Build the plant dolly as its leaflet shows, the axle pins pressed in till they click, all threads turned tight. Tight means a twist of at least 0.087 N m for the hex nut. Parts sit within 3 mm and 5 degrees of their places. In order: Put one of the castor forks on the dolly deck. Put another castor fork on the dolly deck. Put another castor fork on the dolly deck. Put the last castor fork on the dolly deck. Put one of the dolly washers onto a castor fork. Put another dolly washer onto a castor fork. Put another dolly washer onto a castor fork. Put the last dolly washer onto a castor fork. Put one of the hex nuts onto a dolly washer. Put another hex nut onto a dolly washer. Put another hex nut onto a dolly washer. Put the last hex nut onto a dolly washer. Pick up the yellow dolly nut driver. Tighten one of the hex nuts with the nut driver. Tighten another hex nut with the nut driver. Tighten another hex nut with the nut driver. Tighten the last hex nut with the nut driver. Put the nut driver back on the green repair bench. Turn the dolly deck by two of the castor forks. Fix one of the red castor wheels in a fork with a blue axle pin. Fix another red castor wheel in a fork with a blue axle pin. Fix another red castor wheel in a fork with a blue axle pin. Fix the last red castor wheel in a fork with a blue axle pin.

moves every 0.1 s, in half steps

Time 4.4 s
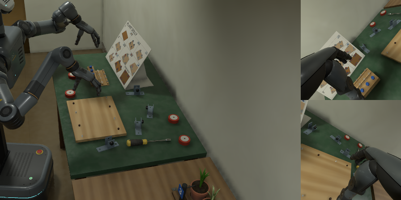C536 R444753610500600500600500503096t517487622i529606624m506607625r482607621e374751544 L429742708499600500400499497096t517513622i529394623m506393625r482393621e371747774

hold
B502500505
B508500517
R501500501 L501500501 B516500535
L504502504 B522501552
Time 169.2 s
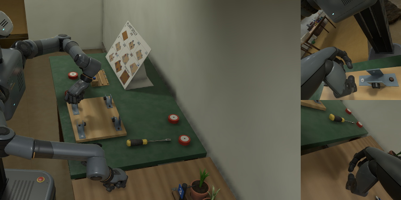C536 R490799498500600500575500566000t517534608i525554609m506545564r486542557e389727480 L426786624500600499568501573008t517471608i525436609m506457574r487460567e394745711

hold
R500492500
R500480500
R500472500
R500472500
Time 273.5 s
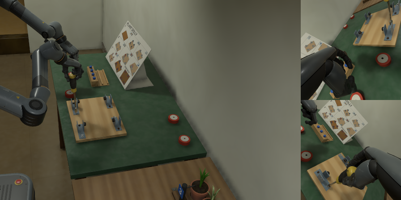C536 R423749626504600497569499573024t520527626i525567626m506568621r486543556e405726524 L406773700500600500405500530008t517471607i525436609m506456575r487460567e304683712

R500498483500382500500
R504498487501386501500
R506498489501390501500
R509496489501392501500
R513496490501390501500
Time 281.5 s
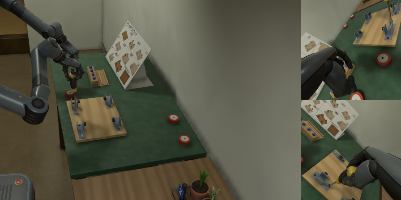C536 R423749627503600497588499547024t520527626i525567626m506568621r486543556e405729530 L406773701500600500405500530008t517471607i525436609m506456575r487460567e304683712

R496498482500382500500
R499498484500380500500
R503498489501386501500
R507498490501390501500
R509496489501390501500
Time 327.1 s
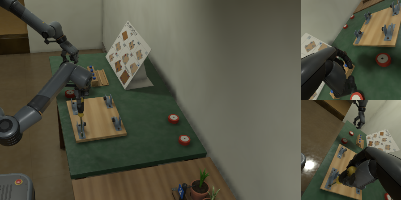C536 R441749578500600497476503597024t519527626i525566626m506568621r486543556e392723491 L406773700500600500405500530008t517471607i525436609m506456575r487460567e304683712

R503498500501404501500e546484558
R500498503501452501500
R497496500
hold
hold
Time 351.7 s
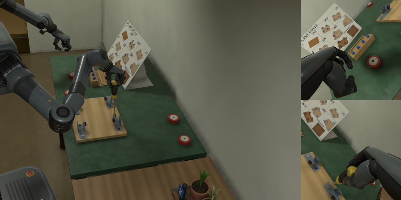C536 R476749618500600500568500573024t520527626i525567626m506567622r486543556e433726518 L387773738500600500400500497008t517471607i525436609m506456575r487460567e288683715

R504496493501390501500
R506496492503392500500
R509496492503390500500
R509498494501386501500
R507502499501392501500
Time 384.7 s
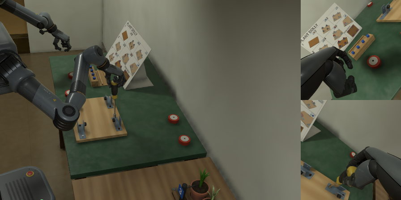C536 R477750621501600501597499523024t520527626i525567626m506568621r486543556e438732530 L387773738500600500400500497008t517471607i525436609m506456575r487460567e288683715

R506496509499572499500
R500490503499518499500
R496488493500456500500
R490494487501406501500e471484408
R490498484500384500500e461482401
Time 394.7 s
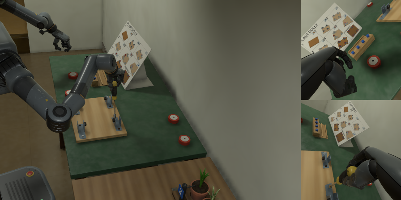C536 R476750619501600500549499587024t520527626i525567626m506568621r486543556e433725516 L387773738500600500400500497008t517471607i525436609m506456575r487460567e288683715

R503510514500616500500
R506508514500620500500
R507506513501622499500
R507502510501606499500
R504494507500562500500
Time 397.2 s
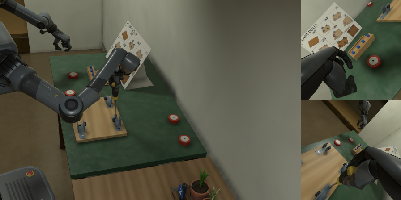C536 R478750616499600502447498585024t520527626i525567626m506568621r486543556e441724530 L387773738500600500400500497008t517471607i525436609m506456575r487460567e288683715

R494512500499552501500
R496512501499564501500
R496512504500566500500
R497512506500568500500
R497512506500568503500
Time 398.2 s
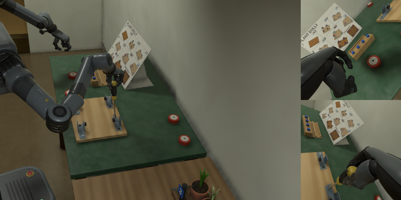C536 R476750619501600501557498582024t520527626i525567626m506568621r486543556e432725516 L387773738500600500400500497008t517471607i525436609m506456575r487460567e288683715

R501514507500568503500
R504514507500568500500
R504514507500568500500
R504514507499568501500
R506514506499568501500
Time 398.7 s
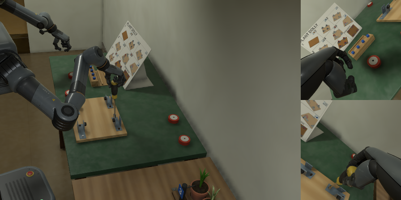C536 R476750621502600501594498533024t520527626i525567626m506568621r486543556e437731527 L387773738500600500400500497008t517471607i525436609m506456575r487460567e288683715

R507514504499568501500
R506512503499562501500
R504508501499540501500
R503502500
R501496499
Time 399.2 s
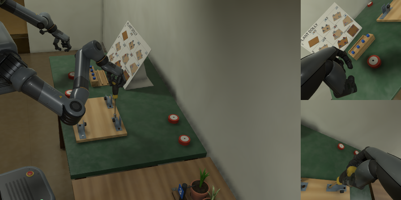C536 R477750622502600500600498491024t520527626i525567626m506568621r486543556e440735540 L387773738500600500400500497008t517471607i525436609m506456575r487460567e288683715

R501490499
R500488500
hold
hold
hold
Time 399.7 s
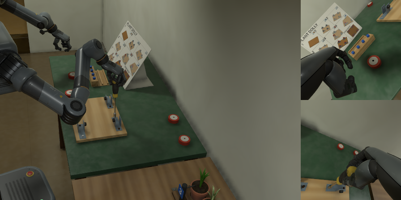C536 R477749622502600500600498491024t520527626i525567626m506568622r486543556e440734540 L387773738500600500400500497008t517471607i525436609m506456575r487460567e288683715

hold
hold
R499500499
hold
R499498499
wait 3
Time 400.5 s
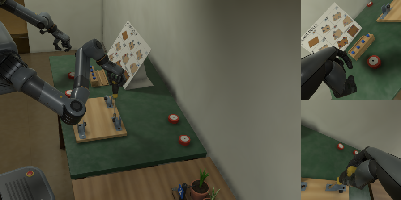C536 R477749622502600500600498491024t520527626i525567626m506568622r486543556e440734540 L387773738500600500400500497008t517471607i525436609m506456575r487460567e288683715

R496500496500450500500
R492500494500400500500e475470398
R489498486500382500500
R492496483500380500500
R494498486500384500500
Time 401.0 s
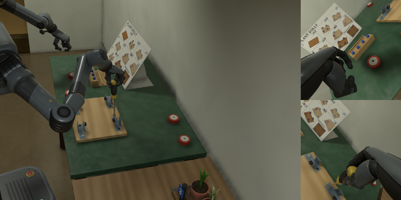C536 R475749619501600500568500573024t520527626i525567626m506568622r486543556e434727520 L387773738500600500400500497008t517471607i525436609m506456575r487460567e288683715

R497498489501388501500
R503498489501390501500
R507496487503390500500e518498524
R507498487503388500500e532508553
R509500489501384501500
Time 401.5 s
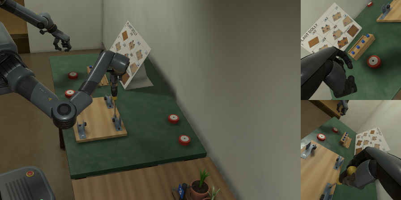C536 R477749616500600501473499596024t520527626i525567626m506568622r486543556e436724521 L387773738500600500400500497008t517471607i525436609m506456575r487460567e288683715

R507498496501410501500
R501496501501456501500
hold
hold
hold
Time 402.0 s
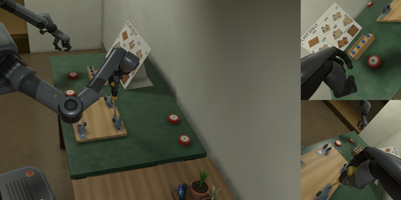C536 R477749615499600501446499584024t520527626i525567626m506568622r486543556e441724530 L387773738500600500400500497008t517471607i525436609m506456575r487460567e288683715

hold
R501500501
R501500501
hold
hold
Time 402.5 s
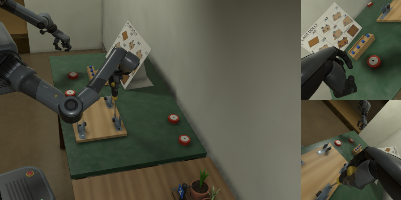C536 R477749615499600501446499584024t520527626i525567626m506568622r486543556e441724530 L387773738500600500400500497008t517471607i525436609m506456575r487460567e288683715

hold
R500502500
R500510503
R500518503500504500500
R497514503500528500500
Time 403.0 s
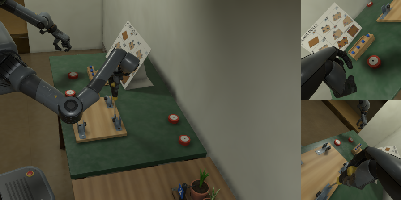C536 R477750616499600502449498586024t520527626i525567626m506568622r486543556e441725530 L387773738500600500400500497008t517471607i525436609m506456575r487460567e288683715

R494512503499552501500
R494514503499564501500
R497514503500566500500
R497512506500568500500
R499514507500568503500
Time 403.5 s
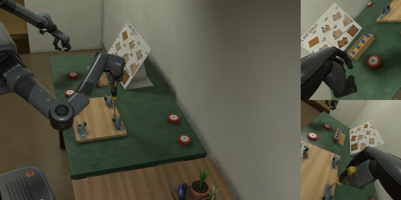C536 R476750617500600501500499600024t520527626i525567626m506568621r486543556e435724519 L387773738500600500400500497008t517471607i525436609m506456575r487460567e288683715

R499514507500568503500
R499514507500566500500
R499514507500566500500
R501514507499568501500t506542482
R504514507499568501500
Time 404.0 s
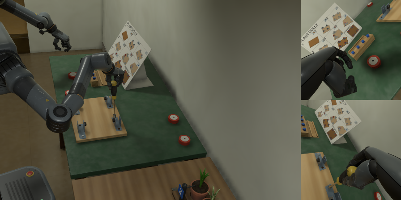C536 R475750620501600501562498578024t520527626i525567626m506568621r486543556e433725516 L387773738500600500400500497008t517471607i525436609m506456575r487460567e288683715

R504514507499568501500
R504514507499568501500
R504514507500568500500
R506514506500568500500
R507514504499568501500
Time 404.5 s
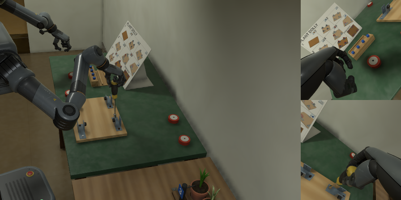C536 R476751622502600501596497527024t521527626i525567626m506567621r486543556e437731527 L387773738500600500400500497008t517471607i525436609m506456575r487460567e288683715

R508514503499568501500
R508512503499564501500
R504508501497540503500
R503502500
R503494497499504501500
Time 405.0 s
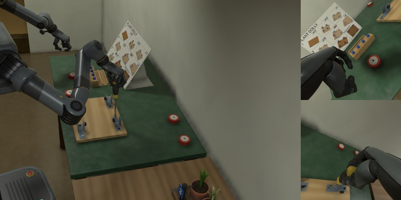C536 R478750623502600499600498492024t521527626i525567626m506567621r486543556e440735540 L387773738500600500400500497008t517471607i525436609m506456575r487460567e288683715

R500490497500494500500
R494490494501450501500
R490494490501406501500
R489496486500384500500
R492498483500380500500e465460408
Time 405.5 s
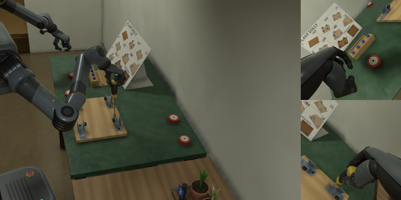C536 R476749620500600500582500557024t521527626i525567626m506567621r486543556e436731525 L387773738500600500400500497008t517471607i525436609m506456575r487460567e288683715

R496498484501382499500
R500498489503384500500
R503498489501388501500
R506496489501390501500t503542482e521496527
R509496489501388501500e534506554
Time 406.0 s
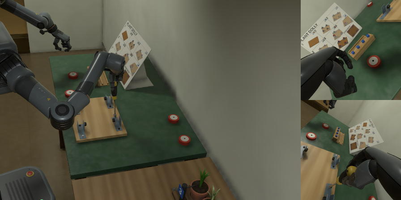C536 R476749617500600500492500600024t520527626i525567626m506567621r486543556e435724519 L387773738500600500400500497008t517471607i525436609m506456575r487460567e288683715

R510498490501384501500e545502577
R506498494501414501500
R501498499501460501500
hold
hold
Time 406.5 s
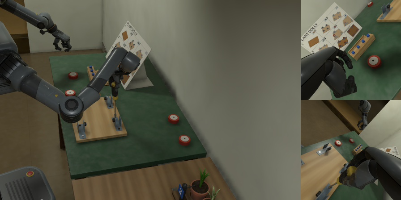C536 R477749616499600501445498584024t520527626i525567626m506568622r486543556e441724530 L387773738500600500400500497008t517471607i525436609m506456575r487460567e288683715

R499498499
hold
R501500501
R501500501
R503504500
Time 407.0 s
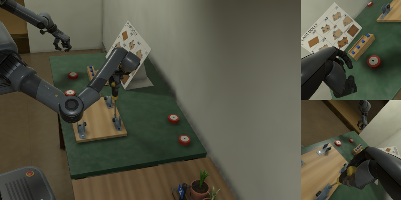C536 R478749616499600501446499584024t520527626i525567626m506568622r486543556e442724530 L387773738500600500400500497008t517471607i525436609m506456575r487460567e288683715

R501512499
R500518500500508500500
R496514501500534500500
R494514503500556500500
R494514503500566500500
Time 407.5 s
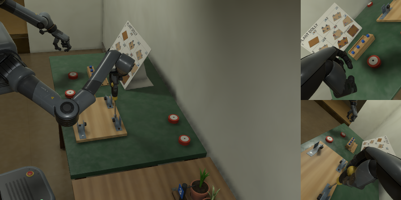C536 R477750617500600502471498596024t519527626i525567626m506568621r486543556e439725525 L387773738500600500400500497008t517471607i525436609m506456575r487460567e288683715

R496514504499568501500
R497514506499566501500
R499514507500566500500
R499514507501568501500
R499514507500568503500
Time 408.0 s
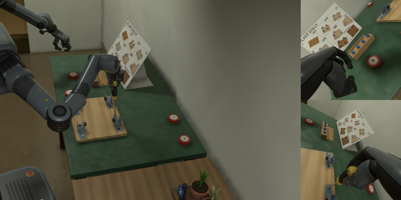C536 R476750618501600502533498595024t519527626i525567626m506568621r486543556e433724516 L387773738500600500400500497008t517471607i525436609m506456575r487460567e288683715

R500514508499568501500
R503514509500568500500
R503514509500566500500
R501514507500566500500t506542482
R504514507500568500500
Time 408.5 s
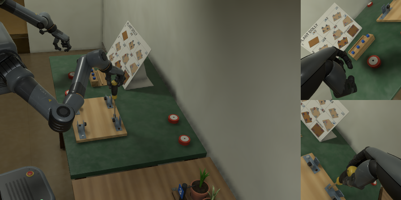C536 R476750621502600501581498558024t520527626i525567626m506568621r486543556e434727520 L387773738500600500400500497008t517471607i525436609m506456575r487460567e288683715

R506514506499568501500
R507514507499568501500
R507514507499568501500
R507514504499568501500
R506512503499558501500
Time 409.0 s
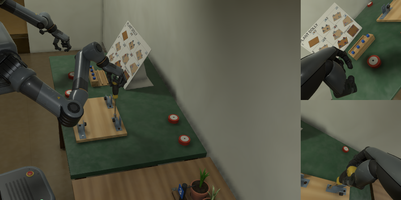C536 R478750622502600500600498506024t520527626i525567626m506568621r486543556e439733535 L387773738500600500400500497008t517471607i525436609m506456575r487460567e288683715

R504508501499534501500
R503502500
R503494497
R499490496500486500500
R494490494500442500500
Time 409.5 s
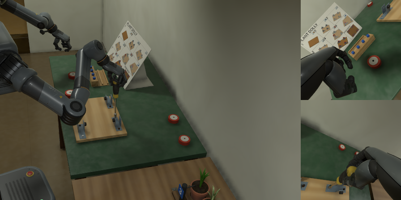C536 R478749622501600500600499501024t520527626i525567626m506568622r486543556e440734539 L387773738500600500400500497008t517471607i525436609m506456575r487460567e288683715

R490496490500400500500
R489498486500382500500
R493498484503380500500
R497498486503382500500
R502496487501386501500
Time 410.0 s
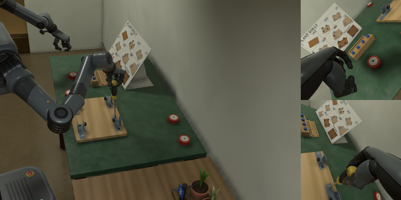C536 R476750618500600500547500588024t520527626i525567626m506568622r486543556e433726517 L387773738500600500400500497008t517471607i525436609m506456575r487460567e288683715

R503496489501388501500
R506496489503390500500
R509498489503386500500
R510498493501386501500
R506498497501424501500
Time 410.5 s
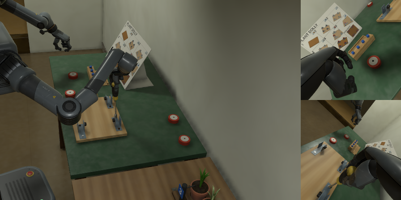C536 R478750616499600501457499590024t520527626i525567626m506568622r486543556e440724527 L387773738500600500400500497008t517471607i525436609m506456575r487460567e288683715

R501498501501470501500
hold
hold
hold
hold
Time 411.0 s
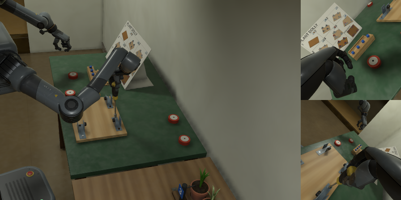C536 R478749616499600502446498584024t520527626i525567626m506568622r486543556e442724530 L387773738500600500400500497008t517471607i525436609m506456575r487460567e288683715

R499512501
R497520500499504499500
R494516500500528500500
R494514500499552501500
R496514501499564501500
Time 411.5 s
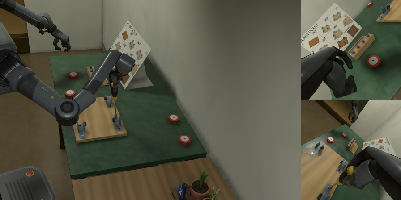C536 R477750616500600501469499595024t520527626i525567626m506568621r486543556e439724526 L387773738500600500400500497008t517471607i525436609m506456575r487460567e288683715

R499514504499568501500
R497514506499568501500
R497516506500566500500
R499516507500566500500
R500516506499568501500e486512489
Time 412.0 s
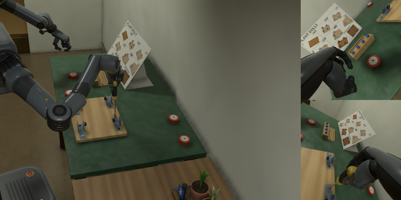C536 R476750618501600501530498595024t520527626i525567626m506568621r486543556e433723516 L387773738500600500400500497008t517471607i525436609m506456575r487460567e288683715

R501516507500568503500
R503516509501568501500
R503516509499568501500
R503516506499568501500
R504516507500568500500
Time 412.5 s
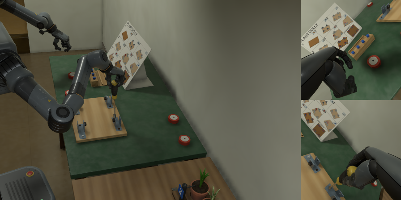C536 R476750620501600501580498560024t520527626i525567626m506568621r486543556e434728519 L387773738500600500400500497008t517471607i525436609m506456575r487460567e288683715

R506516506499568501500
R507516504499566501500
R508516506499566501500
R507516504499568501500
R508516503497564500500
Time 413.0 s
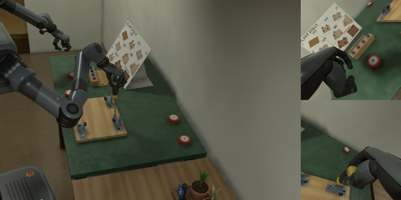C536 R478750622502600501600498503024t520527626i525567626m506568621r486543556e439734534 L387773738500600500400500497008t517471607i525436609m506456575r487460567e288683715

R507514501497540500500
R503512500
R500510497499504501500
R500508497
R501506499
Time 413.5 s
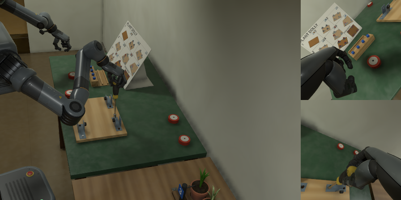C536 R478750622502600500600498491024t520527626i525567626m506568621r486543556e440735540 L387773738500600500400500497008t517471607i525436609m506456575r487460567e288683715

R503504500
R501498501
R500492500500492500500
R496492496500450500500
R492494491500406500500e477472405
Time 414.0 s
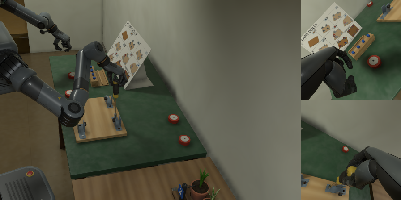C536 R478750622501600500600499506024t520527626i525567626m506568622r486543556e439734536 L387773739500600500400500497008t517471607i525436609m506456575r487460567e288683715

R489496486500384500500e467464392
R490496484500380500500
R496498487503382500500
R500498489503384500500
R503498489503388500500
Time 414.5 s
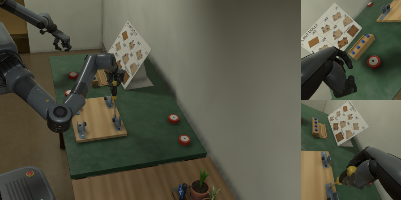C536 R476750618500600500532500595024t520527626i525567626m506568622r486543556e433725516 L387773738500600500400500497008t517471607i525436609m506456575r487460567e288683715

R506496489501390501500e522496528
R506498489501388501500e535506558
R509498492501384501500
R506498497501414501500
R500498500501460501500
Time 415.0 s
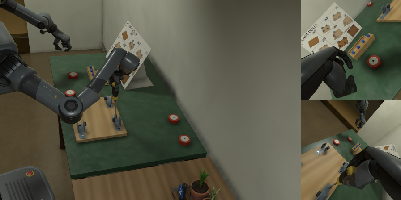C536 R478750616499600501449498586024t520527626i525567626m506568622r486543556e441724530 L387773738500600500400500497008t517471607i525436609m506456575r487460567e288683715

hold
hold
hold
hold
R503512503
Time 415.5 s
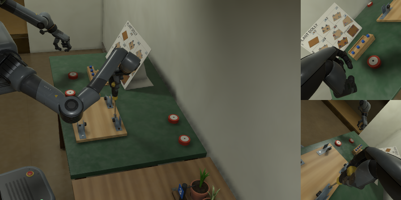C536 R478750616498600501445498584024t520527626i525567626m506568622r486543556e441724531 L387773738500600500400500497008t517471607i525436609m506456575r487460567e288683715

R501520501500506500500
R497516500500528500500
R496516501500552500500
R497516503499564501500
R497516506499566501500
